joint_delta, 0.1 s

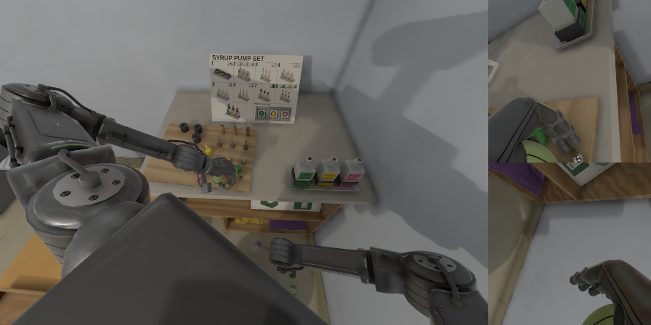R joints 57 2 -126 93 -135 94 -82, 241 -76 686, -36 -56 -75, 91 -4 -40, 96, tips 15 -12 123, 21 106 124, 4 106 125, -13 107 122, -28 104 102. L joints 69 88 -115 129 23 -27 52, 311 307 828, -2 0 -100, -91 42 2, 20, tips 15 -31 124, 23 -66 125, 7 -66 125, -10 -41 64, -21 -39 58. Torso joints 458. Base. Head 37 53. Camera 80 48 1418, 47 36 -80, 61 -79 0

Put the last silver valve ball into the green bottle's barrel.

Rt500500500i500500500r500500500 L497498499496494503505502t500503500i500500500m500501500r500500502l500500501 B500500500
